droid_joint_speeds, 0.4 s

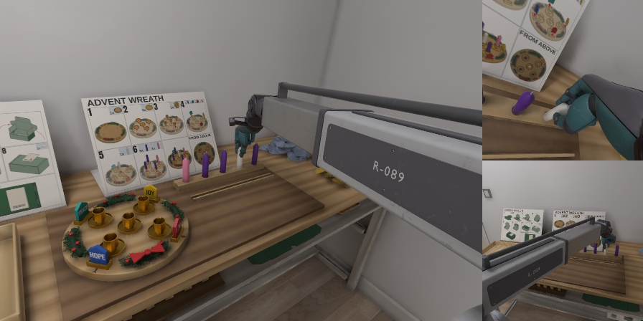R joints 18 82 258 1 -45 -2, 860 -240 96, 1 0 -100, 96 -28 1, 14, tips 16 33 122, 23 61 123, 6 62 123, -8 30 74, -17 31 65. Torso joints 693. Base. Camera 126 280 493, 73 -53 -43, -54 -84 10

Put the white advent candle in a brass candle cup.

[0.00, 0.06, -0.004, 0.00, -0.06, 0.00, 0.99, 0.000, 0.000, 0.000, 0.000, 0.000, 0.000, 0.000, 0.000, 0.000, 0.001, -0.003, -0.010, 0.000, -0.003, -0.009, 0.000, 0.000, 0.000, 0.000]
